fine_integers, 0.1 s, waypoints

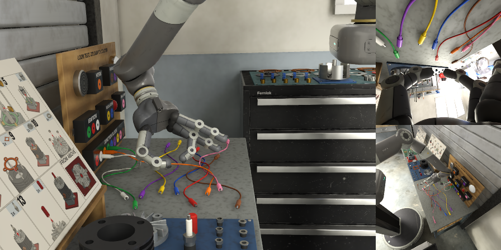R 523 209 79, -49 44 -75, -79 -60 17, 21, tips 0 -23 158, 30 124 157, 0 21 160, -30 125 157. Base. Camera 275 1131 411, 22 -94 -24, -97 -22 -3
52346,20850,7860,-24644,13224,10262,2104,0,-2324,15752,3034,12432,15706,0,2110,15996,-3034,12479,15670,0,0,0

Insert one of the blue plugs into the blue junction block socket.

52033,21009,7801,-25108,12144,10261,2138,0,-2368,15719,3034,12457,15684,0,2119,15989,-3034,12477,15732,49,0,0
